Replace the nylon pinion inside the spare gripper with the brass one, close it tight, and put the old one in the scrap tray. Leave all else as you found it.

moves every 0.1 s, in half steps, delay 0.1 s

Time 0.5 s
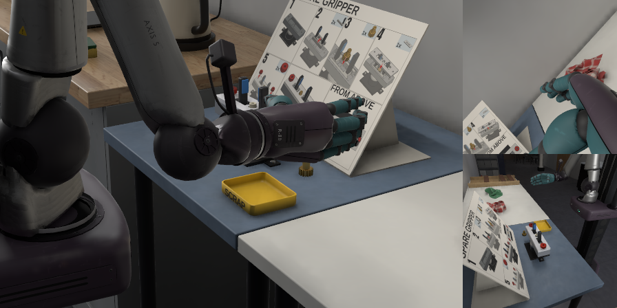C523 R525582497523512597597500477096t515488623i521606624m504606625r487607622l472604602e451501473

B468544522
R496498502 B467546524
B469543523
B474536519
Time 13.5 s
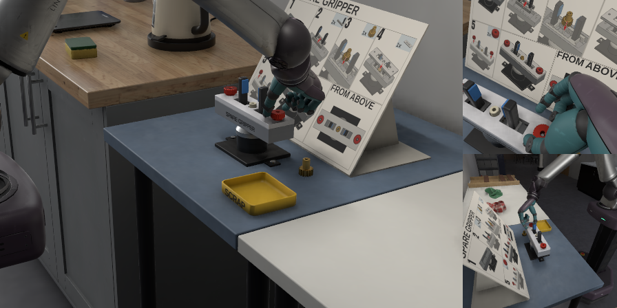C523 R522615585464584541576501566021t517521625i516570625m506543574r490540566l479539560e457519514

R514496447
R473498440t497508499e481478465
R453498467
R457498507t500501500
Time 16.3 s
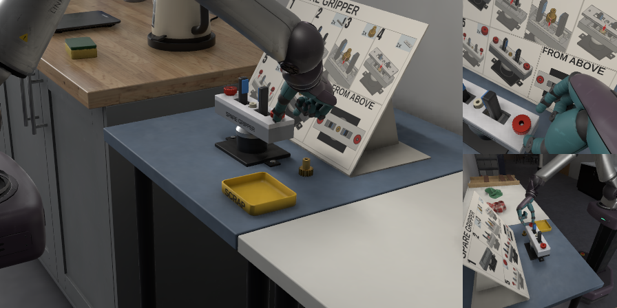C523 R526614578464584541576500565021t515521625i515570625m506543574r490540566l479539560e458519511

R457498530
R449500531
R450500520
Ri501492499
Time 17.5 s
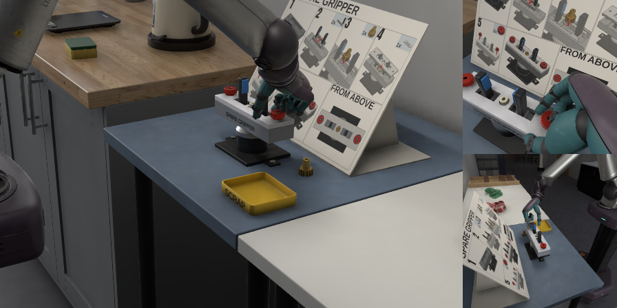C523 R518614583464584541576500565017t515523625i515567625m506543574r490540566l479539560e454516512

R537498475i499503501
R544496463
R532496456i500502500
R492498442t497506499e491486469
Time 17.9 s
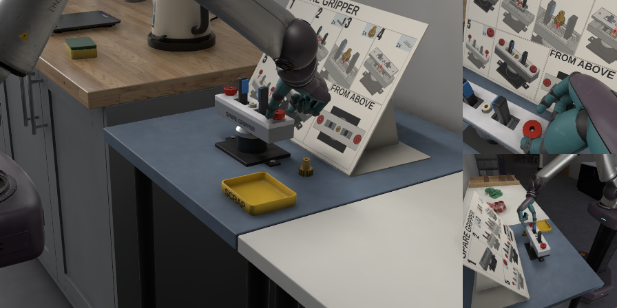C523 R525614581464584541576500565025t517516625i515570626m506543574r490540566l479539560e458520513

R459498451t498508499
R452496488t499502500
R458496523t501500500
R454500533t501499500
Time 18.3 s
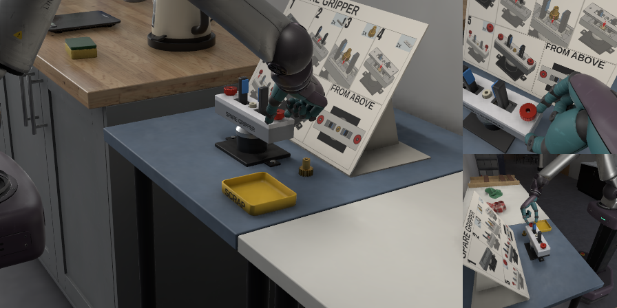C523 R521614575465584542576500565019t514524624i514572626m506543574r490540566l479539560e456517509

R465500543
R505500556i502494499
R537500544i502491499
R544500508i501497500
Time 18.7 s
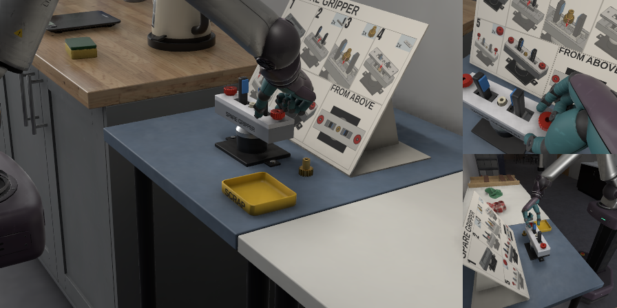C523 R518614583464584541576500565019t515523624i515571625m506543574r490540566l479539560e455516512

R537500475i499500500
R544496463i499501500
R532496456t496503499e515508481
R492498442t496506499e491486467
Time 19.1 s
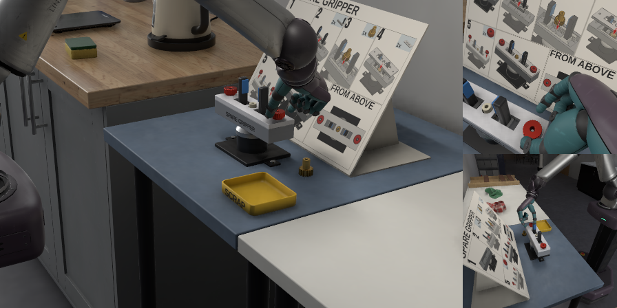C523 R525614581464584541576500565025t517516625i515570625m506543574r490540566l479539560e458519513

R459498451t497508499
R453496490t500502500
R458498523t501500500
R454500533
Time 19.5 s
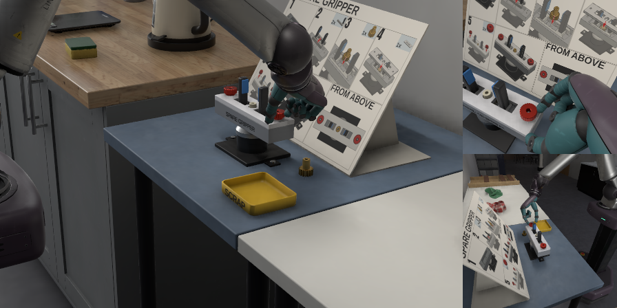C523 R521614575465584542576500565019t514524624i515572625m506543574r490540566l479539560e456517509

R466500541
R505500556i502494500
R537500544i501491499
R542500509i500497500
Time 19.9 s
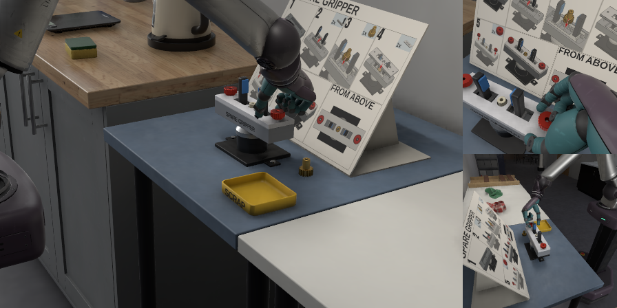C523 R518614583464584541576500565019t515523624i515571626m506543574r490540566l479539560e455516511

R537498475i499500500
R544496463i500501500
R532496456e515508481
R492498442t496506499e493486468
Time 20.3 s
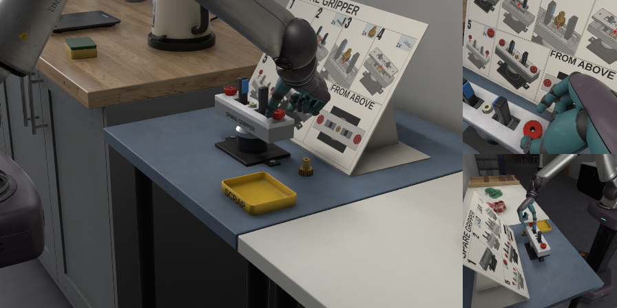C523 R524614581464584541576500565025t517517625i515570625m506543574r490540566l479539560e458519513

R459498451t497508499
R453496490t500502500
R459498520
R456500532t501499500
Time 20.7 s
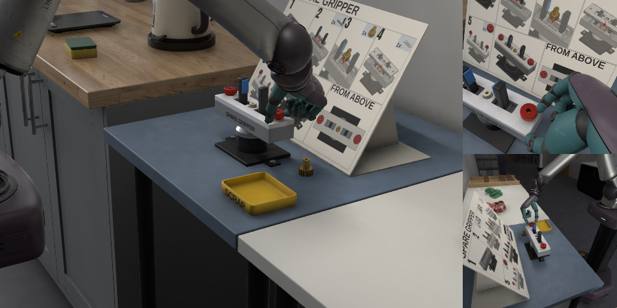C523 R521614575465584542576500565019t514524624i515572625m506543574r490540566l479539560e456517509

R466500541
R505500557i501494500
R535500545i501491499
R542500509i500497500
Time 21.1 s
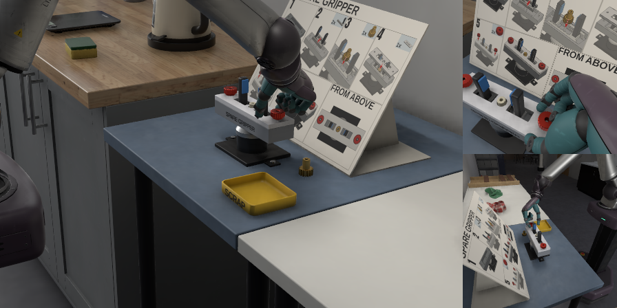C523 R518614583464584541576500565019t515523624i515572625m506543574r490540566l479539560e455516511

R537498475
R544496463i500501500
R532496456t497503500
R492498442t497506500e491488469
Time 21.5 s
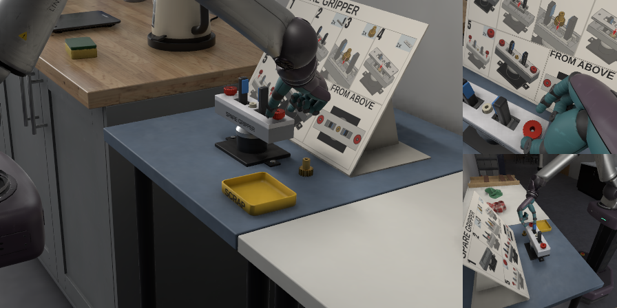C523 R525614581464584541576500565025t517517625i515570625m506543574r490540566l479539560e458519513

R459498451t498508499e476476465
R455498489t500502499
R459498522t501500500
R454500533
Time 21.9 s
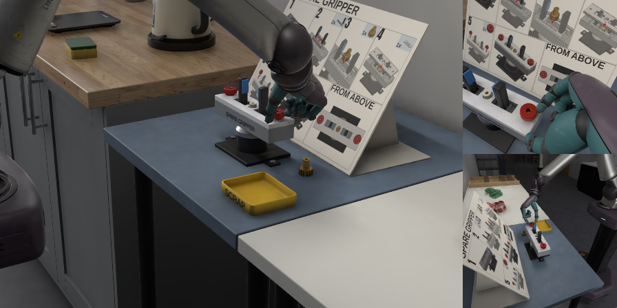C523 R521614575465584542576500565018t514524624i515572625m506543574r490540566l479539560e456517509

R449500527
R456500515i501494500
Ri501490500
Ri501490499
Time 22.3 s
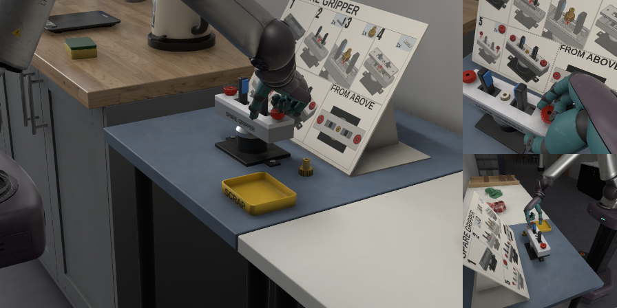C523 R514614580464584541576500565021t515523625i515575626m506543574r490540566l479539560e453515510

hold
Ri500494499
R504500500
R531500523
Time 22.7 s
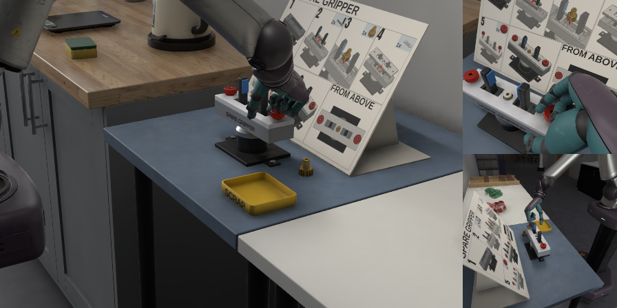C523 R514614580464584541576500565018t515523625i516569625m506543574r490540566l479539560e453515510

R557500544
R558500523499500498500i499500500
R541500489i500503500
R539498466i500504500
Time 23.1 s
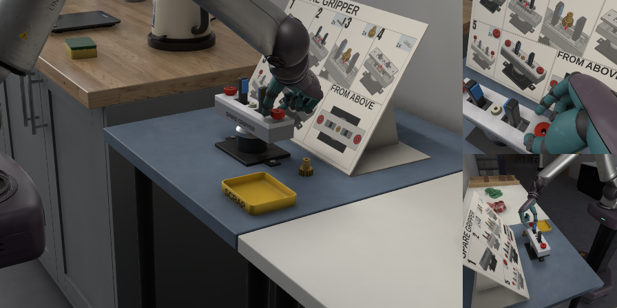C523 R521614585464584541575500566018t516522625i515567625m506543574r490540566l479539560e457518513

R543496459t498502499
R513496449t497504499e506498475
R472498442t496507499
R451498468t499504499
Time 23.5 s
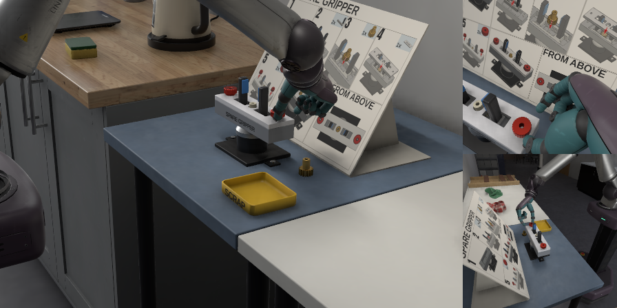C523 R526614578465584541576500565020t515522624i515570625m506543574r490540566l479539560e459520512

R457496507t500501500
R457498530t501499500
R454500538
R482500551
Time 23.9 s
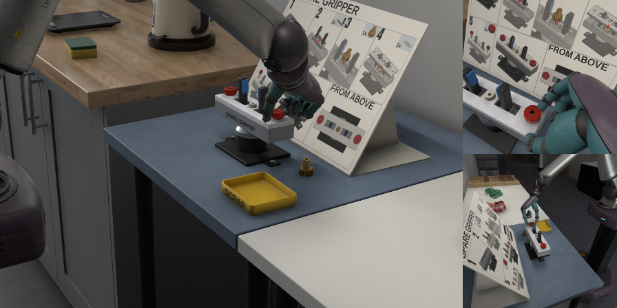C523 R519614577465584541576500565021t515523624i514576625m506543574r490540566l479539560e455516509

R523500558i501491500
R544500527
R540500490i500499500
R539498466
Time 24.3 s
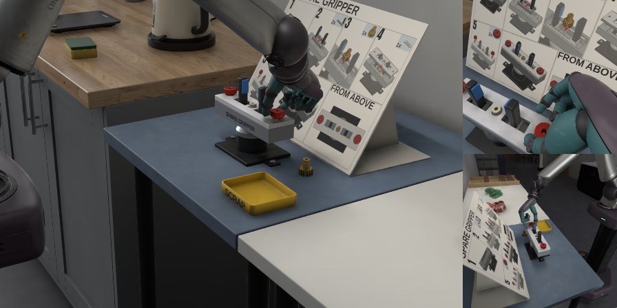C523 R521614585464584541575500566020t516522624i515570626m506543574r490540566l479539560e457518513

R543496459t498502500e524514486
R512498447
R471498441t497508499
R452498470t499504499
